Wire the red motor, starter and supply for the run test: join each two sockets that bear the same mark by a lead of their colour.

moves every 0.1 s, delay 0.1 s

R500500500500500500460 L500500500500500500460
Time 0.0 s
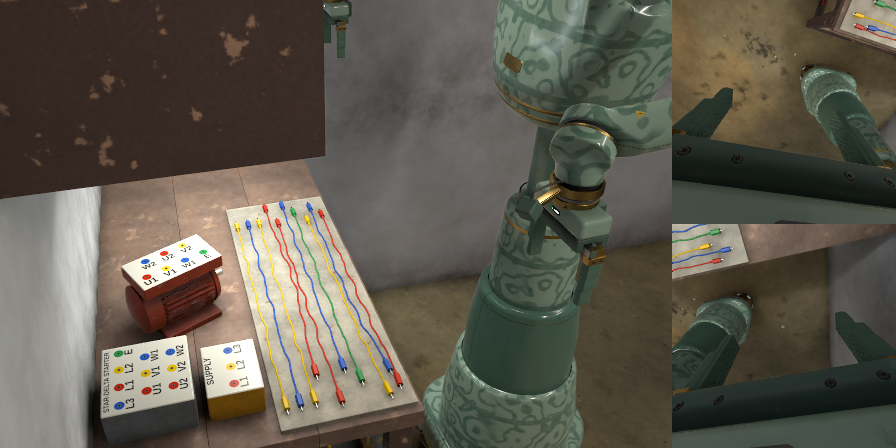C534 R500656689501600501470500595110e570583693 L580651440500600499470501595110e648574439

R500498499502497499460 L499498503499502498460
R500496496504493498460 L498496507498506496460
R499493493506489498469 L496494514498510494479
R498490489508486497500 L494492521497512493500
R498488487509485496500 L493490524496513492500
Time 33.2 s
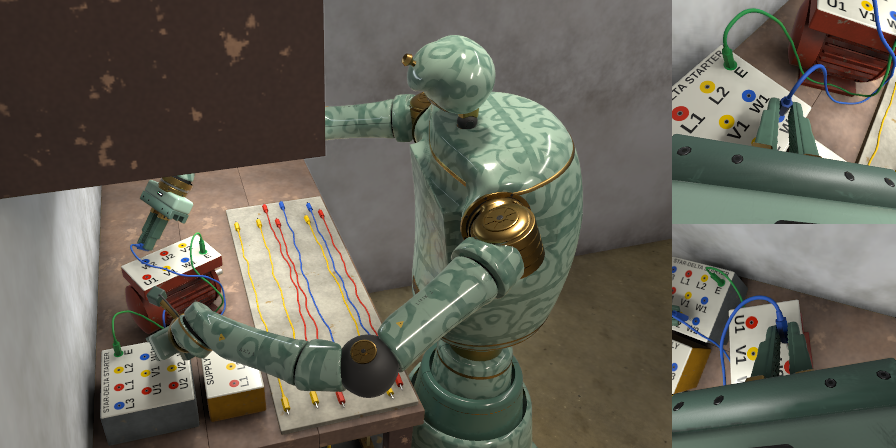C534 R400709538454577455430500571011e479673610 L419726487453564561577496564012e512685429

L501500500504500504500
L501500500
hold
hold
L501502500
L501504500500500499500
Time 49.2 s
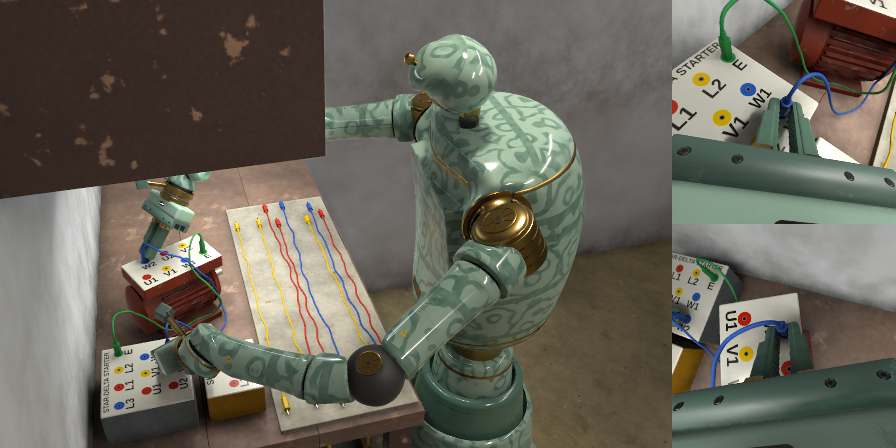C534 R399714538454577455430500571012e479674610 L419732487450559563577497564012e514691430

R501498501500499500500
hold
hold
R501498501500500500510 L501498500500500500510
hold
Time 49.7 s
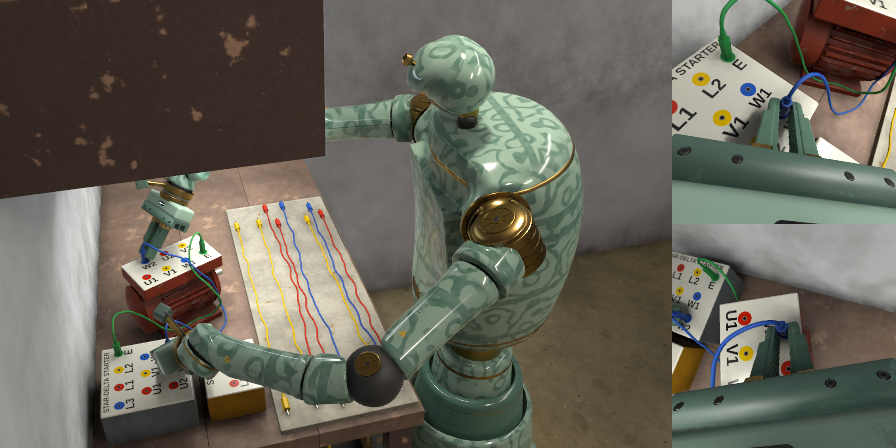C534 R399714538455577454429500571012e480674610 L419732487450559564577497563012e514691430

hold
hold
R501498500
R503493502 L502496498
R506486505 L505492496
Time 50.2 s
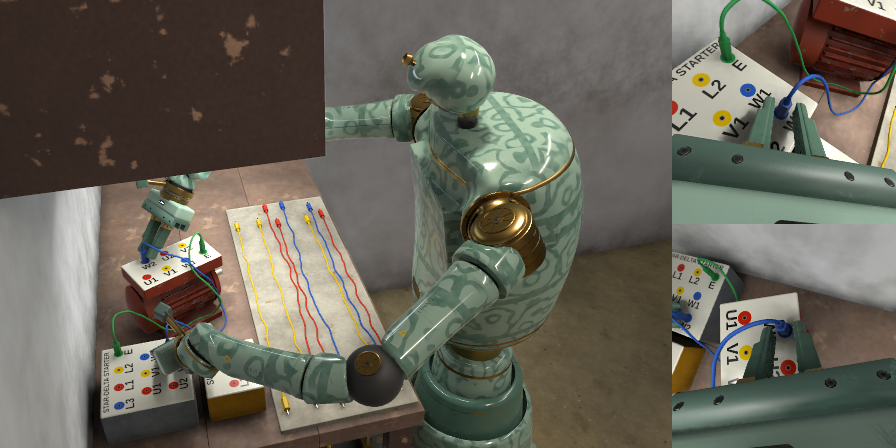C534 R400714538455577454429500571022e480673611 L419732487450559564577497563022e514690430

R510477510 L508487492
R513471513501500500500 L510483490
R514469517504498499500 L512481488496502499500
R515471519508496497500 L514483488491504498500
R516473522512494497500 L515485488486505497500
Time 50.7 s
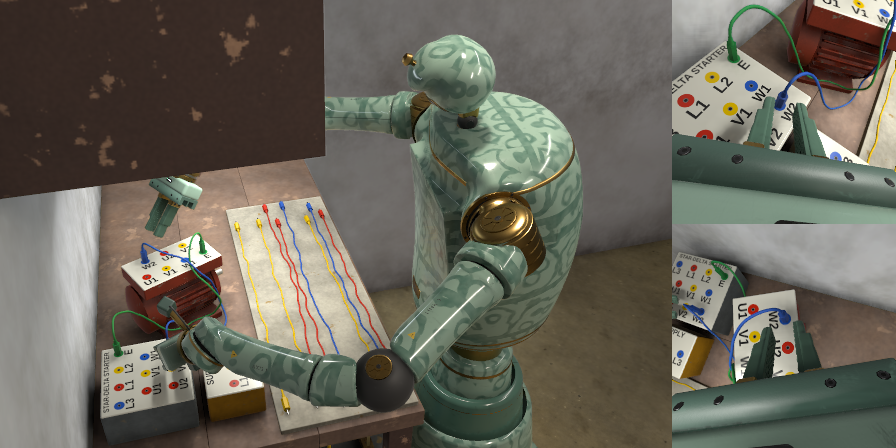C534 R405702544455578456429499570022e481667619 L423724482451561563578498563022e518686424

R517477524514492496500e502474507 L517486488484506496500
R518481528514492496500 L519487488483506496500
R518485530514492496500 L519489488483506496500
R517491532515492496500 L521491490483507496500
R517497533515492496500 L522493491483507496500
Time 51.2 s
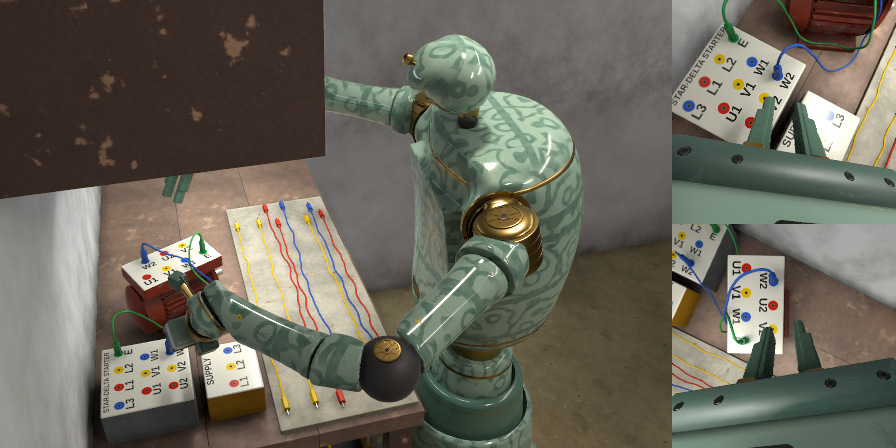C534 R414690558465589471420488559022e483655625 L432717476461580547584510553022e519674419

R516502534515492495500 L522496491483506496500
R516506534516493495500 L523498492483506496500
R514510533515493496500 L524500493484506495500e499483499
R513513532515492496500 L524502494484506495500
R513516531515492496500 L524504495483507496500
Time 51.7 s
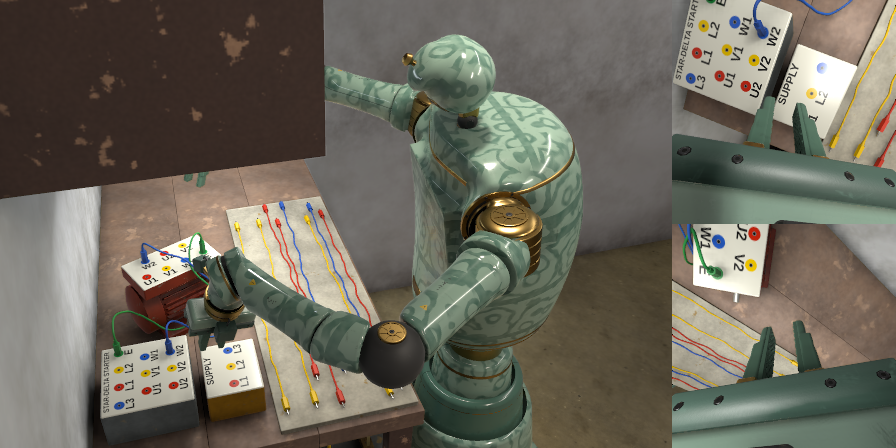C534 R422692576475597493412480542022e486652631 L444715471472593523591518538022e519665417

R512518530515493496500 L523505496483507496500
R511520529515493496500 L523507497483506496500
R510521528515493496500 L522509497483506495500
R510523528515492496500 L521510498483507495500
R509523527514492496500 L521511498483506496500
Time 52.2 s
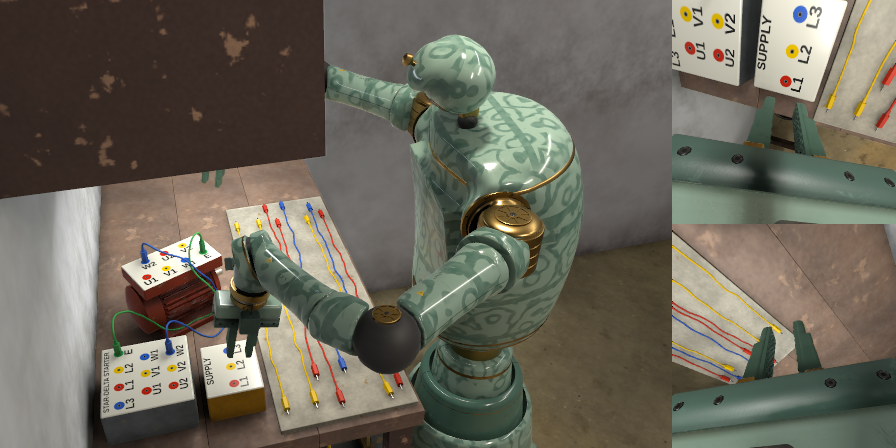C534 R429702593481597517405478522022e489654636 L457718469480598495596521521022e517660419

R508524525514493496500 L520513499483506496500
R508526524515493496500 L519514499483506496509
R507527523515493496500 L518515499483506496500
R507527522514493496500 L517515499484506496500
R506528521515492496500 L515517500484506496500
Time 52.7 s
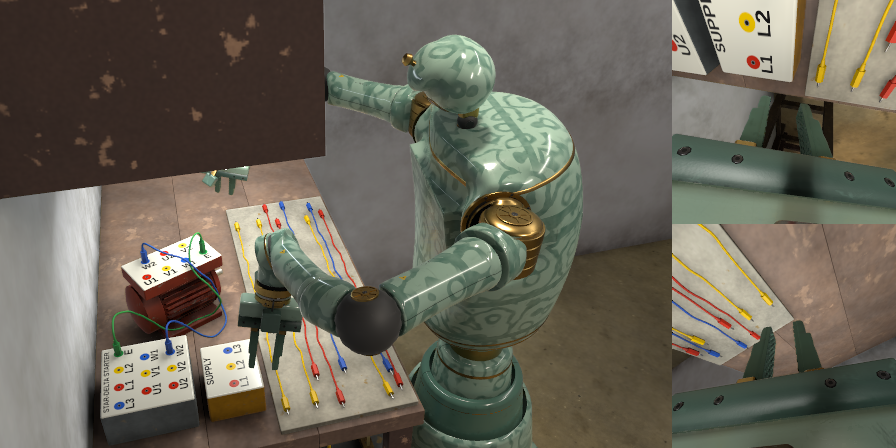C534 R433716607485590541402482503022e490659638 L467726468484593466598518503031e511658426

R506530519515492497500 L514518500483506496500
R505531517514493497500 L512519500483506496500
R504530515514493496500 L509519501483506496500
R504529511514493496500 L507519501484506496500
R503526508514493497500 L504517500484506496500
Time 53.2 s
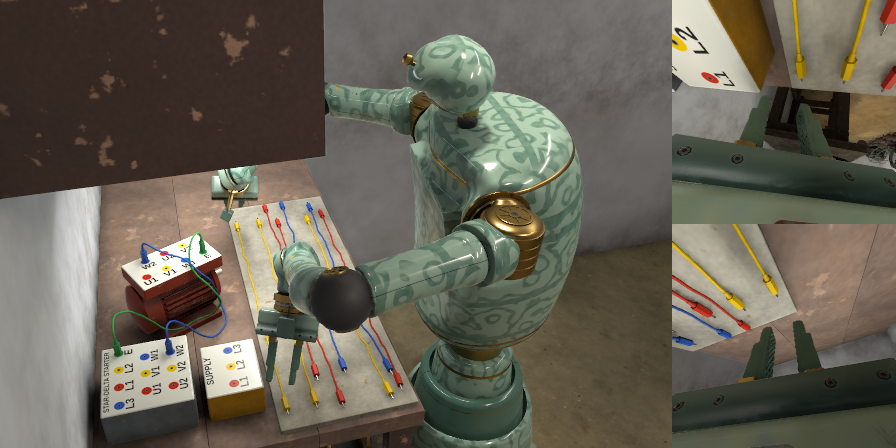C534 R436733617484577562402491485022e489668636 L474736468485579440599509487031e501660440

R501518504512493497500 L502511500486505497500
R501511502509495498500 L501506501489504498500
R501505500505498499500 L500502501
L501501500
L501500499500500500500
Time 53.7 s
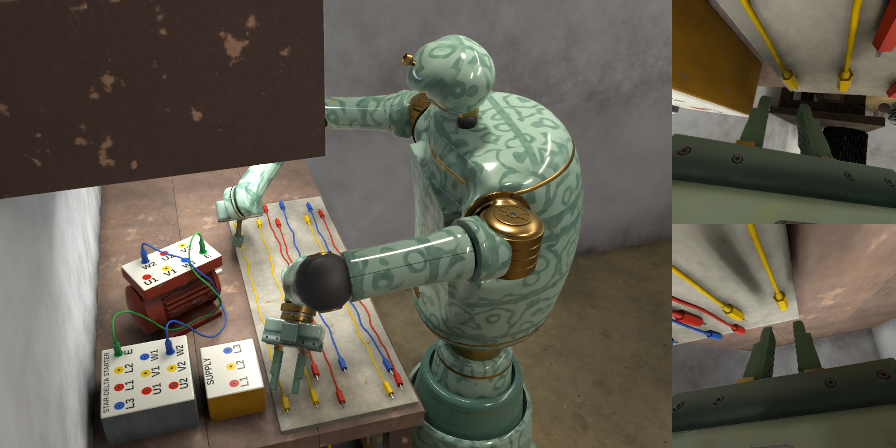C534 R436742619480565574403500474022e487674630 L475742468483564425598500478031e496663453

hold
R500501500 L500500500
R499507500 L500506499
R498513499500499501500 L500513498
R499514499 L500514498
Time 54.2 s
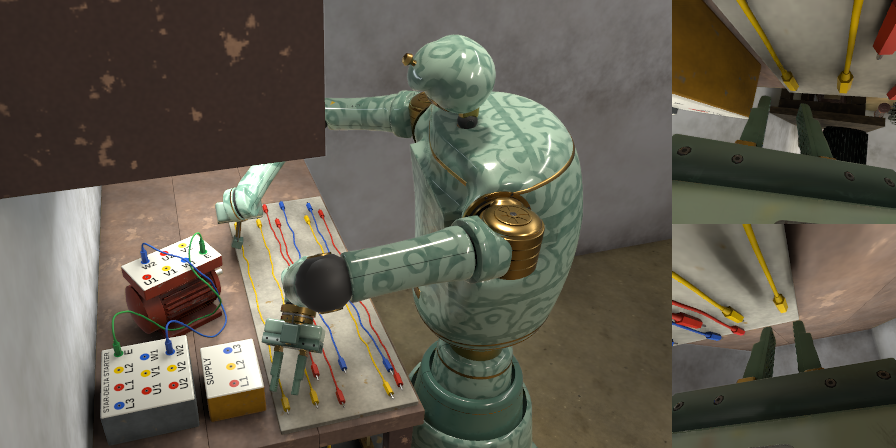C534 R436743619481565574403500474022e486675629 L475743468483564425598500478031e496664453

R500512500 L500512499
R501509500 L500509500
R500505500 L501506500
R500503500
hold
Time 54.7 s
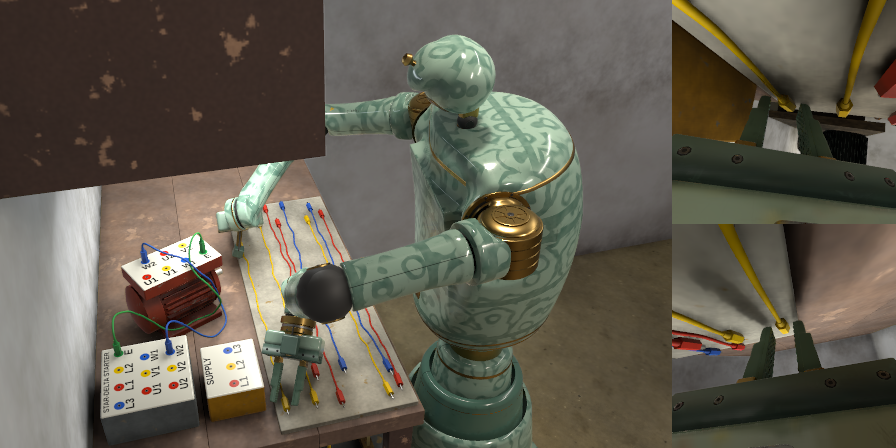C534 R435749619479564574404500473022e487679628 L475749467483564425598500478031e496669453

hold
R501499500500500500478 L500499501500500500469
hold
L500500500
hold
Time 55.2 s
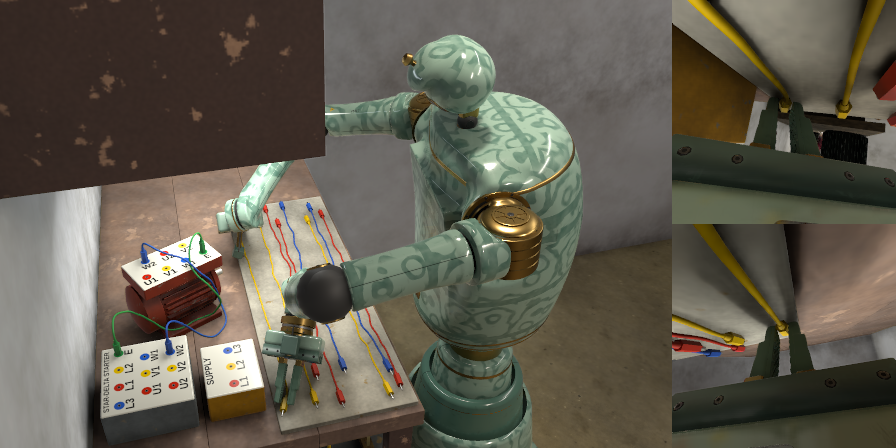C534 R435750619479564574404500473012e487679628 L475749468483564425598500478012e496669453

hold
hold
R505494495496503502500 L501493502504497502500
R509487488492506504500 L501484505508494505500e503488488
R514478479489508505500 L499472509511492507500
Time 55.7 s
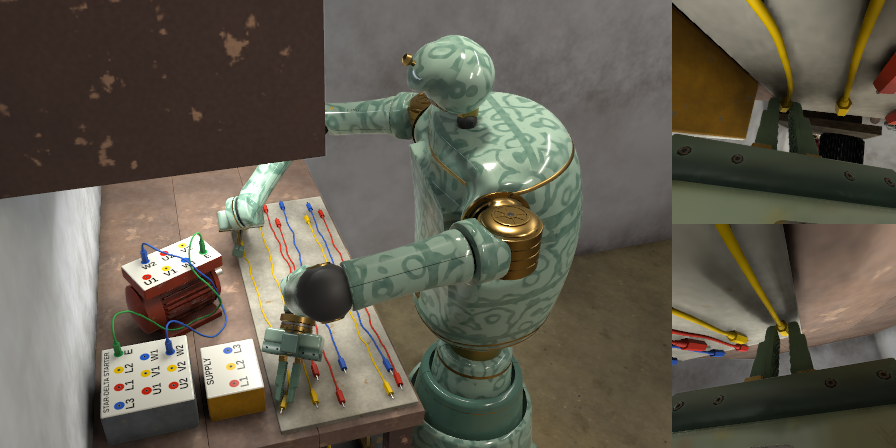C534 R437748617480567571403496476012e487678629 L475747468484567427598503481012e496668453

R517471472487510505500e499476507 L497464512512490508500
R518468470486510506500e498473505 L494460513513489508500
R517467470486510506500 L492461513513489508500
R515467469486510506500 L489461512513489508500
R514467468486511506500 L487462511513490508500
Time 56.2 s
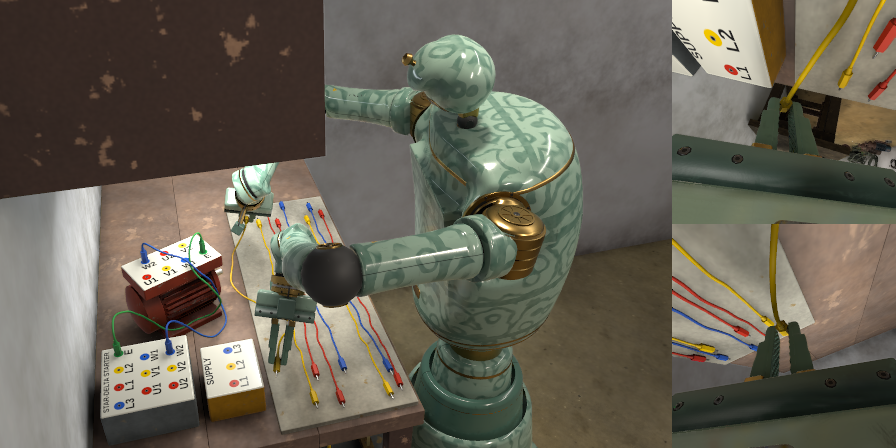C534 R445732602482581556402481496012e487666632 L472728475485580442598520503012e499654445

R513466467485511506500 L484462510513490508500
R512467466485510505500 L482463509513489508500
R511468466486510505500 L480465508513489508500
R510468465486510506500 L478466508513490508500e506490494
R509469464486510506500 L475466508513490508500e505494494
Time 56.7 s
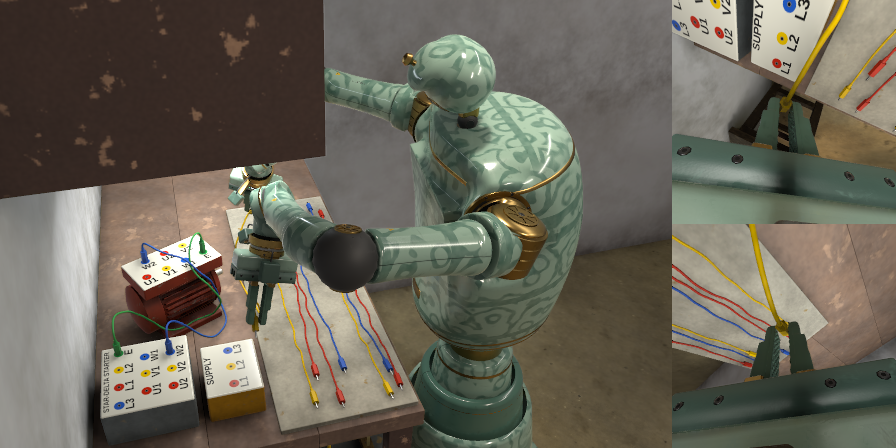C534 R452715584481591536406472521012e486654632 L462707480482590461591531528012e504642440

R508470463486510506500 L474468508513489508500
R507472462486510506500 L472470507513489509500
R506473461486509506500 L470471507513490509500
R506475459486509506500 L468473507513490509500
R505478458486510506500 L466476506513490509500
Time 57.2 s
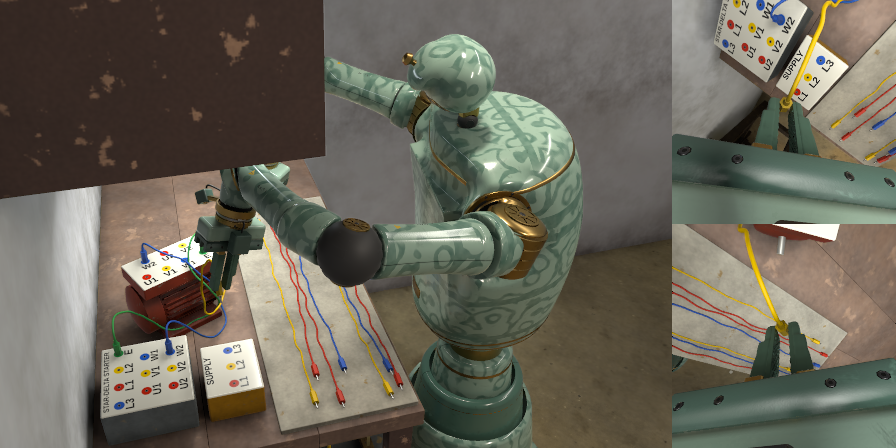C534 R455699563475595516416470546012e485644626 L446690484474594480577533554012e505639439

R503481457485510507500e495495482 L464478506513490509500
R502485456485509507500 L463482506513490509500
R501490454486510506500 L460487506513490509500
R499496453486510506500 L459492505512490509500
R498502452485509507500 L458499503513489509500
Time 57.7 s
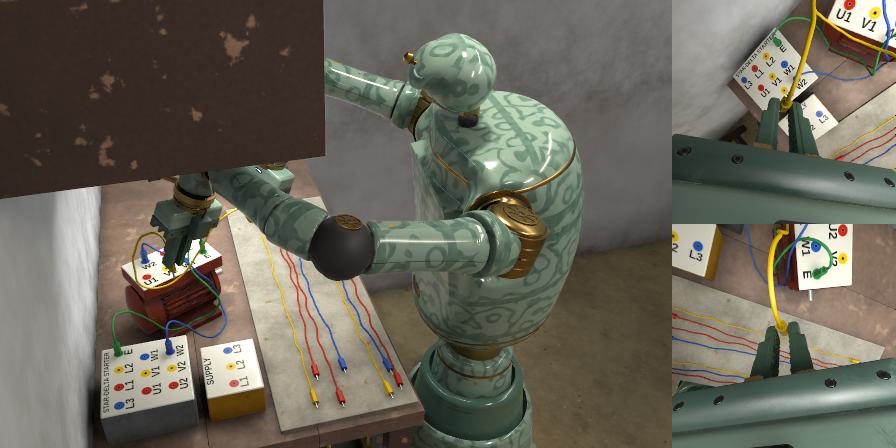C534 R456691538464593496431476568012e482640614 L425680487462592497560527576012e502641444

R497507453485509507500 L459507503513490510500
R496512454486510507500 L461517501513490510500
R495517456486510506500 L466525499513490509500
R495522457485510507500e494527472 L471532496513489509500
R494526460486509507500 L478536494512490509500
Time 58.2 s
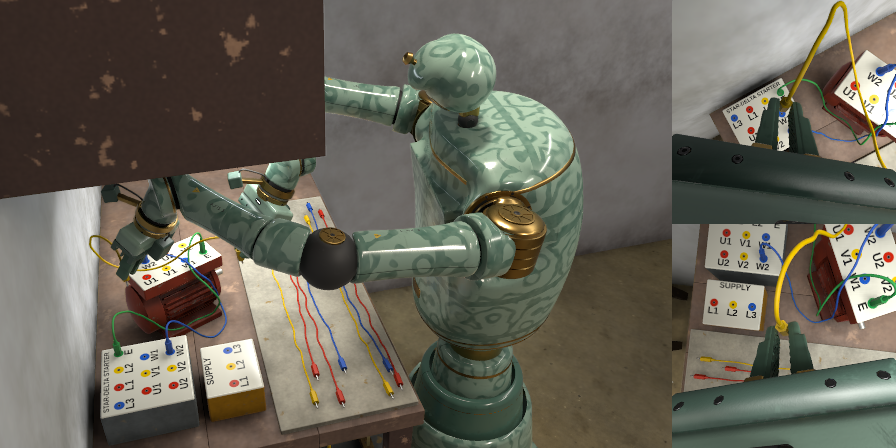C534 R454697513451585480448489585012e479645597 L404688487447584510539514591012e498650450

R494529461488508506500 L484540492511491508500
R495530463491506505500 L490540489509493506500e504524489
R496533465495503503500 L495541487e504522492
R496533468 L498540485501500501500e503521495
R496532472 L500536484
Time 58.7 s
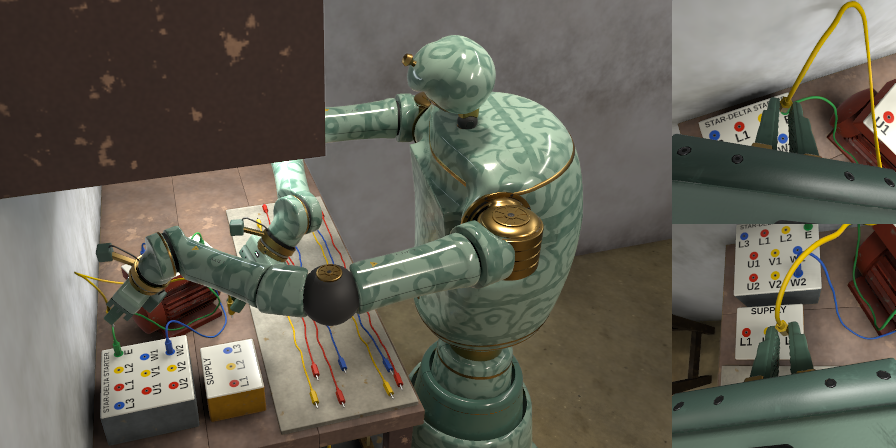C534 R451714492442577473458500591012e478660580 L397710481438577515527503596012e498664447

R497528476 L502530485
R498520483500500501500 L503521489
R499512490 L503512493
R500506496 L502505497
hold
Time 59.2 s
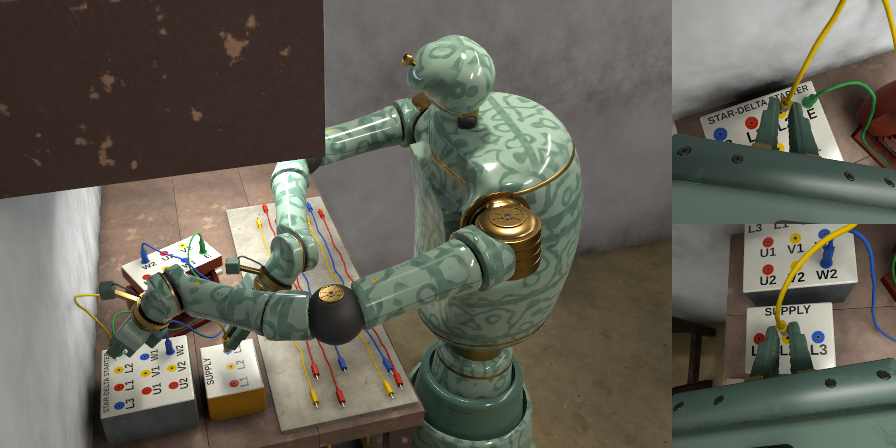C534 R450725482441576473458500591012e482669568 L398722475438577515527503596012e500672444

R500500501
hold
hold
R500501500 L500501500
R502510500 L501508501501500501500
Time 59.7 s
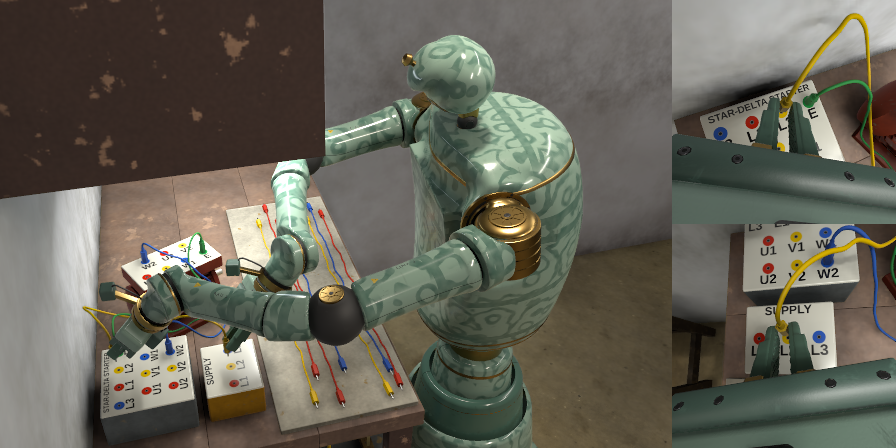C534 R449725482441576473458500591012e482670568 L398722475438577515527503596012e500672444

R503518500500500501500 L501515502
R502516500 L501514501501500501500
R501510500 L501509501
R501508501 L501507500
R501507501 L500507500
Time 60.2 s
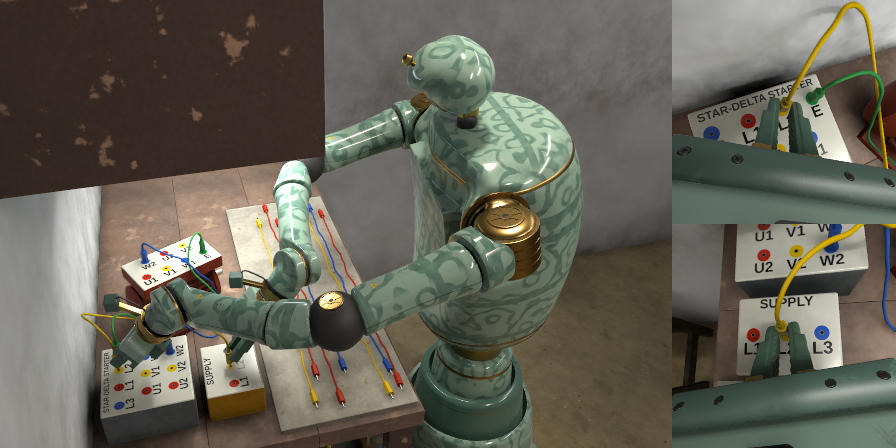C534 R450732481441576473458500591012e483674567 L398729475437576516527502596012e501676444

R501505501 L500505500
hold
hold
R500505500 L500505500
R500510500501500498500e502501497 L500510500499499498500
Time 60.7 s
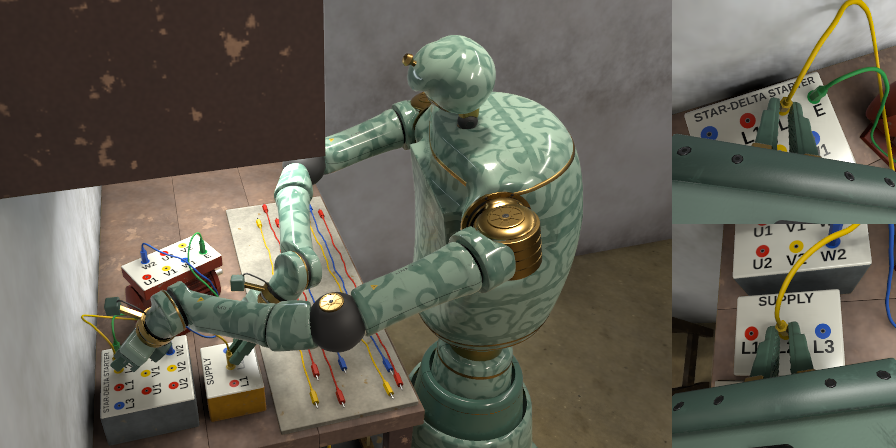C534 R450734481440575472458500591012e484675567 L398730475437576516527502596012e501677445

R500513500 L500513500
R500514501501500497500 L500513501499500497500
R500515501502500496500 L500514500
hold
hold
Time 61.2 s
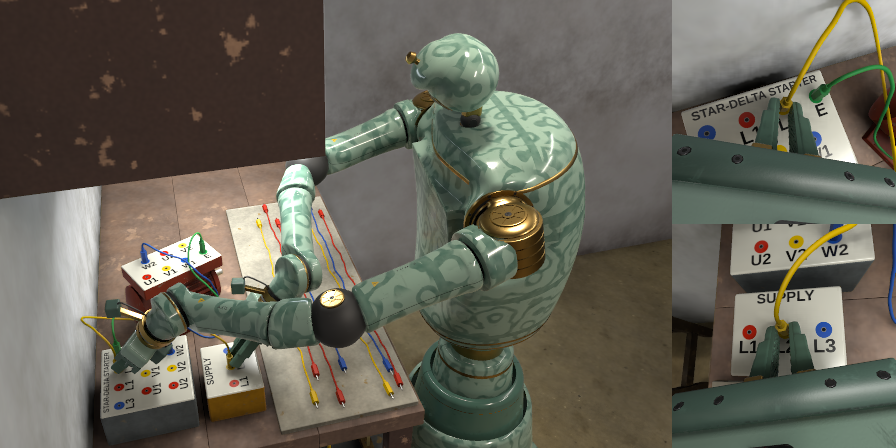C534 R450735481440575472458500591013e484676566 L398732475437576515526502597012e500678448

hold
R500506500501500498500 L500506500500501499500
R500500500500500499500 L501500500500501500500
R500499501 L501498500
R500499501500500500500
hold
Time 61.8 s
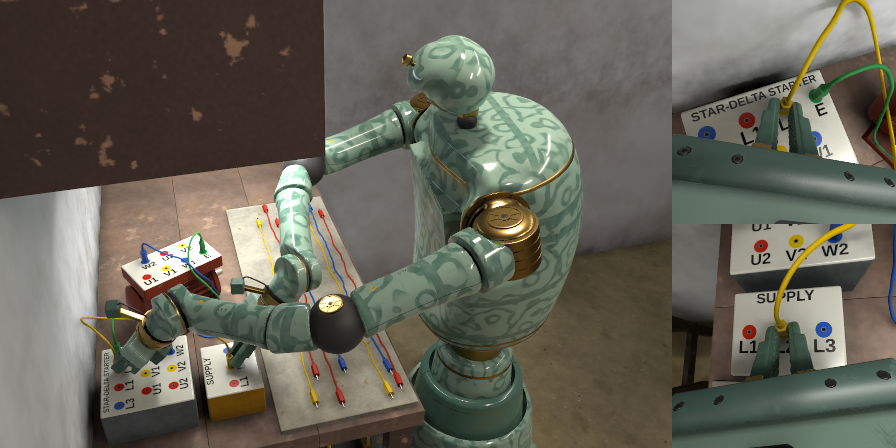C534 R450735481441576472458500591012e484676567 L398732475437576516527502596012e501678445

hold
R500499501501500500510 L501498500500500500510
hold
hold
hold
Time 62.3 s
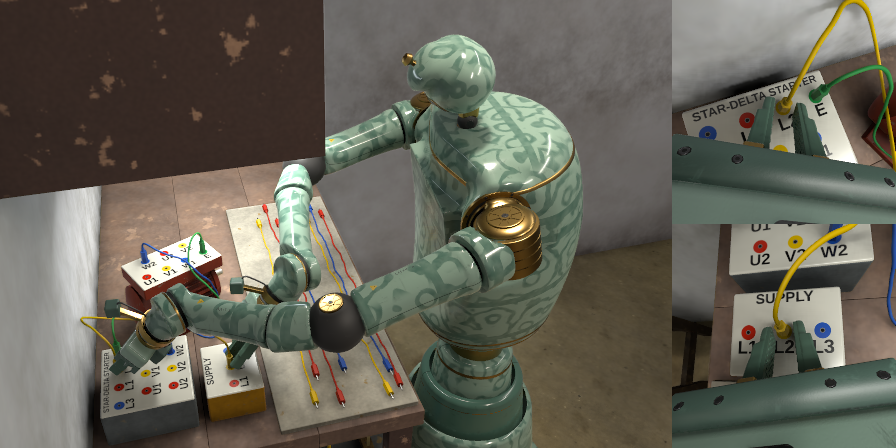C534 R450735482441576473458500591022e484676567 L398731475437576516527502596022e501677446

R503495501 L502496500
R507487504 L507489499
R512478511 L514479497e507485478
R517471521 L521470496
R519471531502499499500e489476527 L527466496498501498500
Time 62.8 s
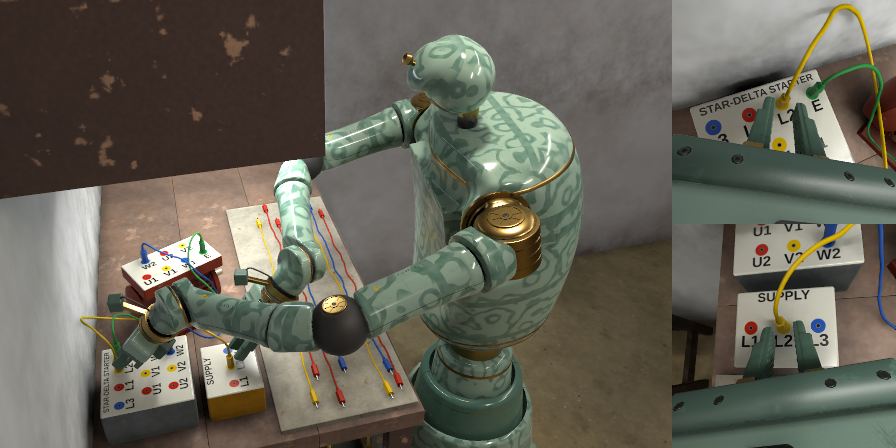C534 R453730484441576473458499591022e482673570 L400727474437576516527502596022e502674440

R518476539506496498500e490474531 L532466497496503495500
R517483544510493496500 L535470497493505492500
R515488547513492494500 L538475497491506490500
R512491549514491493500 L541479498490506489500
R511494550514490493500 L544483499490507488500
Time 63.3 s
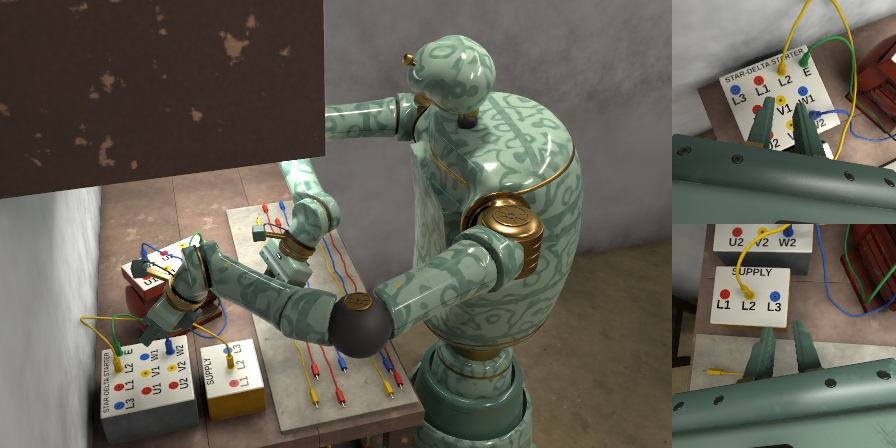C534 R462718505447582478449491586022e477660587 L418710472445583512533508594022e509662427

R511497550515490493500 L546489500490507488500
R510499551515490493500 L547493501489507488500
R509501551515490493500 L547497501489507487500
R508502552515490493500 L547500502490507487500
R508503552515491493500 L547504502490507488500e505484498
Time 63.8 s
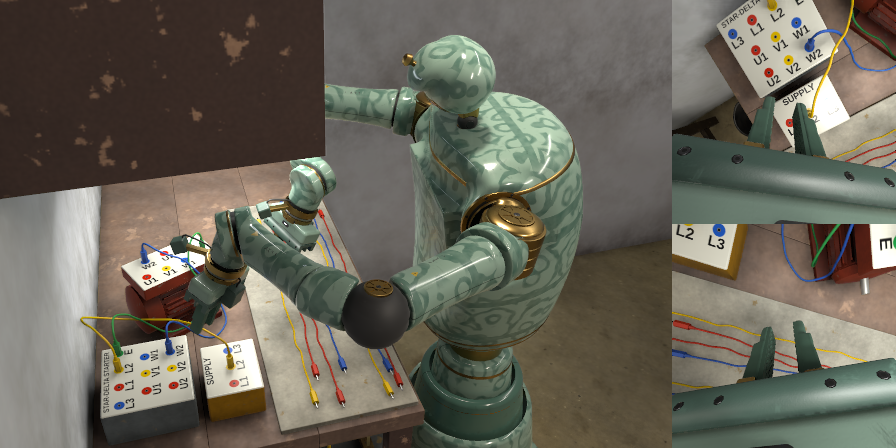C534 R468717532461592492432477570022e478653607 L442704472464593500547518586022e514652422

R508504550515491493500 L546506502489507488500
R508505550515490493500 L545508503489507487500
R508506551515490493500 L545511504490507487500
R507507550515491493500 L544512504490506488500
R507507550516491493500 L544514504489506488500
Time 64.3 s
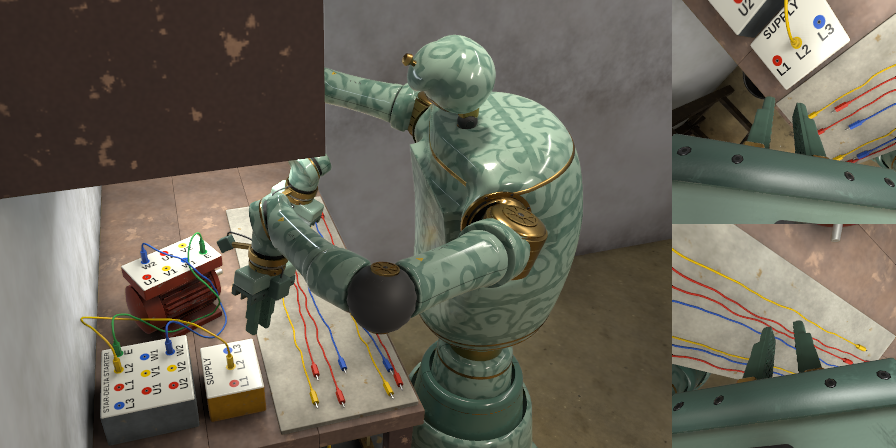C534 R472719560473596511418471549022e483650624 L467708474484598485562522575022e515645422

R508508550515490493500 L544515504489507488500
R508509550515490493500 L543516505490507488500
R508510550515490493500 L542517505490507488500
R508510549515490493500 L541518505490507488500
R508511549515490494500e514509521 L541519505490507488503
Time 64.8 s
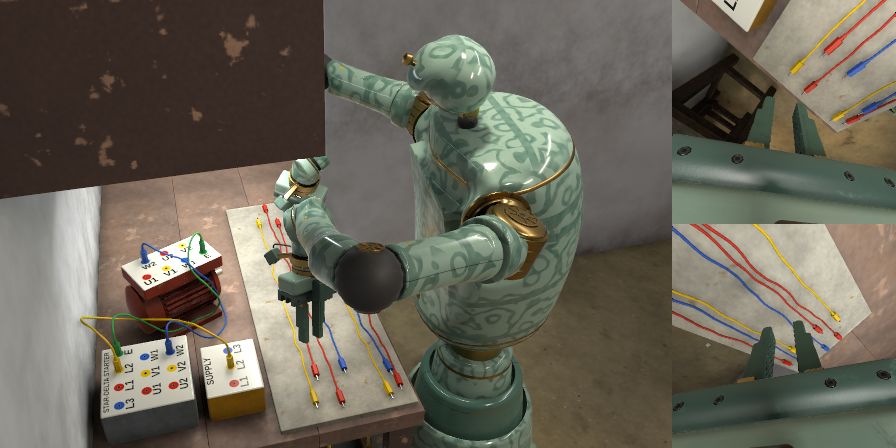C534 R476724587481593533407472525022e490650638 L490716476501594467575521562022e511642429

R509512549515490494500e515511521 L540521505489506488500
R510513548515491493500e515512519 L539521506490506489500
R510514548515491493500 L539521506490507489500
R512516547515490493500 L538522506490507488500
R514518546515490493500 L537523507490506488500e482526538
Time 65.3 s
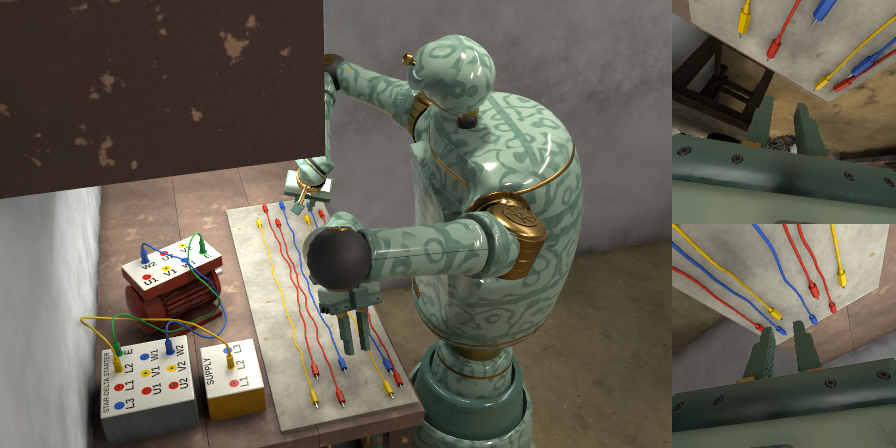C534 R481730613484583553402481501022e499656650 L512728479514584448586515548025e500646445

R515519541515490494500e516520515 L534523507490506489500e486531538
R516519534515490494500e511521508 L530522506490507489500
R516516525514491494500e503516501 L524517505492506490500
R512512514511493495500 L515512503493505492500
R507507505507495497500 L508507502495503495500
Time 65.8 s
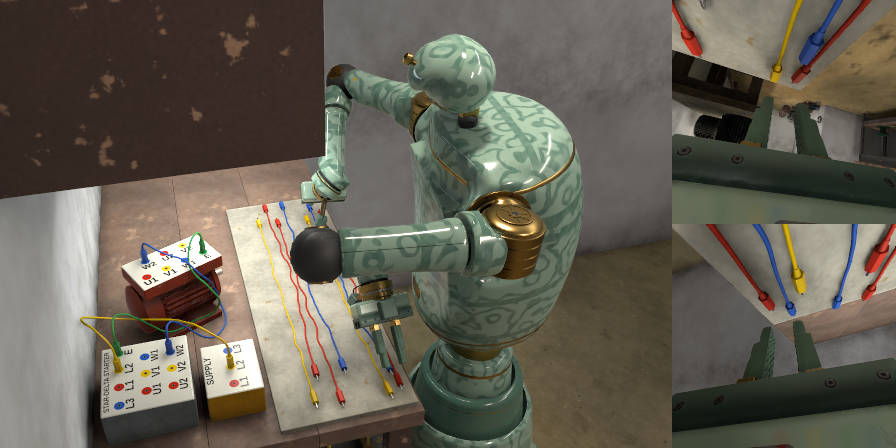C534 R489740633482569570402496479022e506665656 L529740483523569431594504535025e493661466

hold
R502500500
R501500500501500500500
hold
hold
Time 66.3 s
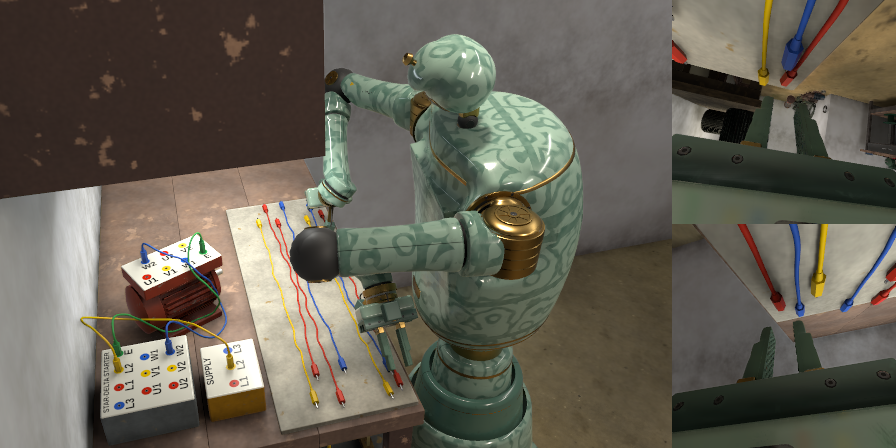C534 R491742634480564574403500474022e504667654 L531742483524564427595501532025e493664471

hold
R502506499 L500507500500500499500
R503513498 L500514501500499498500
R501514499499500500500 L500515501
R500512500 L500513500
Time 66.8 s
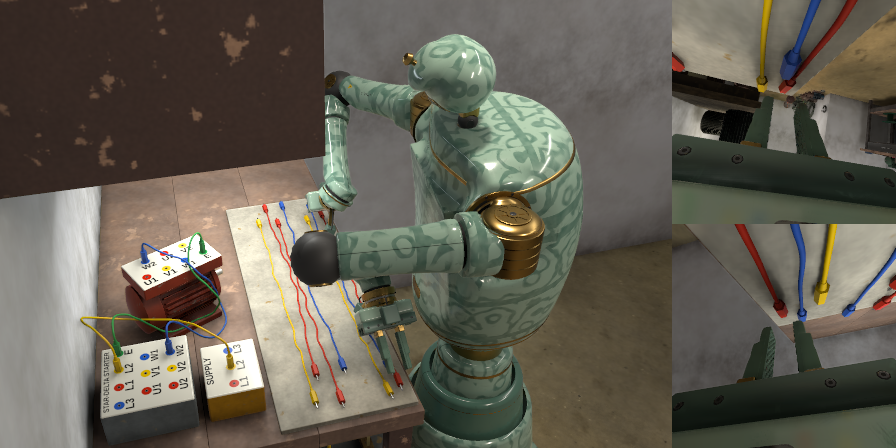C534 R492745634480564574403500474022e503669653 L531745483526564428594500533025e493666471

R501509500 L501510500
R501506499e501507500 L501506500
Re502505501
hold
hold
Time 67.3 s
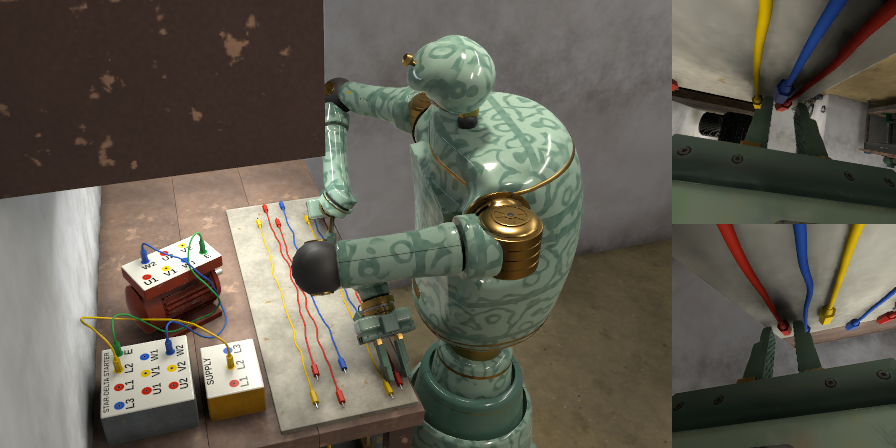C534 R492750634480565574403500474022e503672652 L531750483526564428594499533025e493670471

R500500500500500500478 L500500500500500500475
hold
hold
hold
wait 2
R496496492496503501500 L493494500503499503500
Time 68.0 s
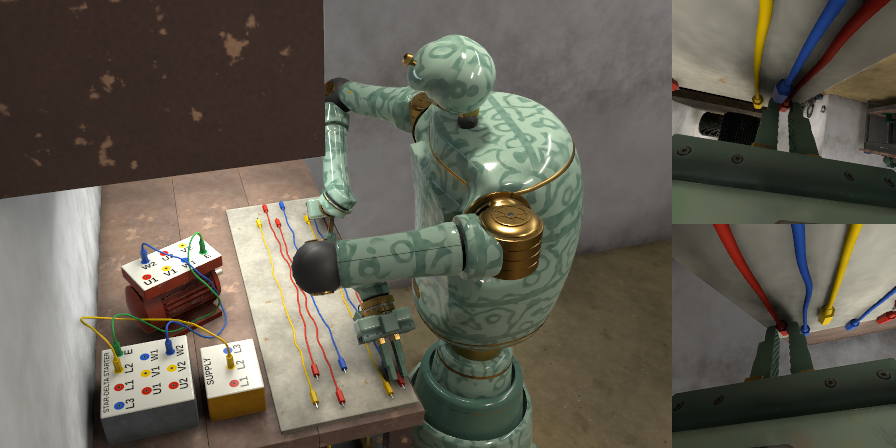C534 R491750634480565574403500474012e503672652 L531750483526564428594499533012e493670471

R491491482492505503500 L485487501507497507500
R486484470489507504500 L476479501509495509500e502474472
R482478461486508505500 L468472501509494509500e505469467
R482474457485509505500 L464469500510493510500
R483472456486509505500 L463468500510493511500
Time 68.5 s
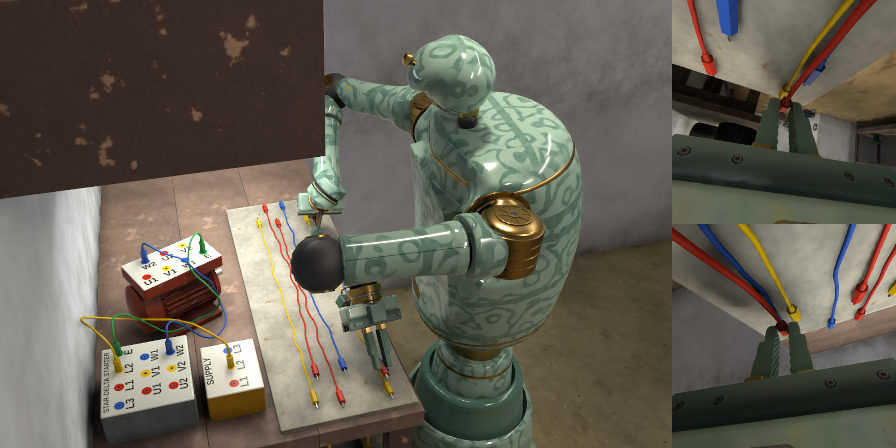C534 R485743622483575564402491485012e500668650 L521741484522575438591506540012e494659460

R485472457486508505500 L464469499510494510500
R486471458485508505500 L463469499510494510500
R487470458485509505500 L462469499510494511500
R487469457486509505500 L463469499510494511500e516486474
R487469457486508505500 L462470498510494511500
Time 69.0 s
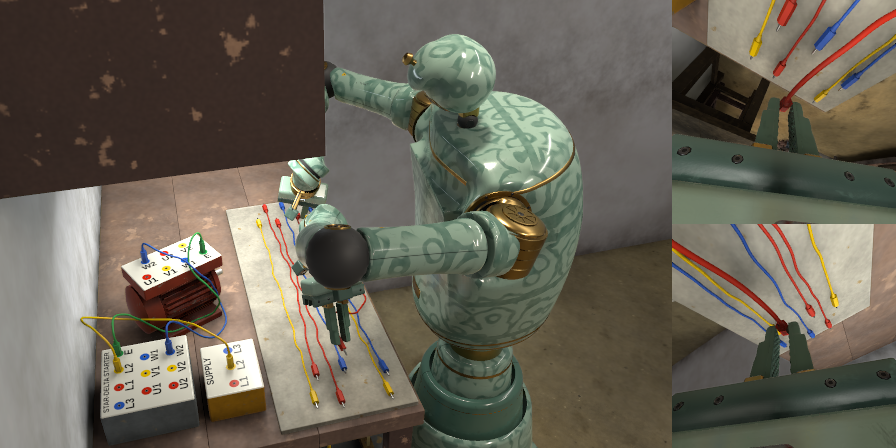C534 R477728598484588545402480506012e493657642 L500723484512589457584514553012e502644443

R488470457485508505500 L462471497510494511500
R489470457485509505500 L462471498510494511500
R490470457486509505500e492489484 L461472499510494511500
R490471455485508505500e492491481 L459472498511494511500
R490473455485508505500 L459474498510494510500
